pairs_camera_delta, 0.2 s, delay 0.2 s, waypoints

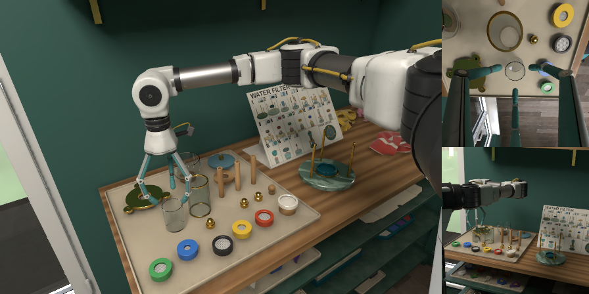R -137 131 744, 6 88 47, 3 47 -88, 70, tips 0 -41 199, 36 21 199, -36 21 199. Base. Camera 575, -6 -88 -47

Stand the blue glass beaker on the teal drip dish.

position x=+2 y=+32 z=+17 rotation rx=-0.3 ry=+0.3 rz=+0.3 grip=-10 thumb thumb_x=+0 thumb_y=+5 thumb_z=+0 index index_x=-4 index_y=-3 index_z=+0 middle middle_x=+4 middle_y=-2 middle_z=+0 | base forward=+0 left=+0 turn_left=+0.0
